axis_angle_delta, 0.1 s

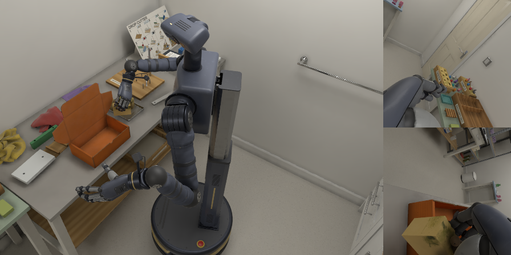R 443 -167 146, 44 19 -88, -39 92 0, 29, tips 16 26 124, 20 69 125, 4 69 125, -13 69 121, -28 65 109. L 311 491 413, 87 -42 -25, -41 -91 7, 96, tips 15 12 123, 21 -106 124, 4 -106 125, -13 -107 122, -28 -104 102. Base. Camera -74 1093 1312, 7 -71 -70, -99 -14 4

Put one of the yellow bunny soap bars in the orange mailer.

right position: 0.6 2.7 0.5; rotation: 0.06 0.00 -1.00 9.0; gripper: 1.4; thumb: -0.2 2.0 -0.6; index: 0.0 -1.2 -0.3; middle: 0.0 -0.7 -0.2; ring: 0.0 -0.2 -0.1
left position: 0.0 0.0 0.0
base: 0.0 0.0 0.0
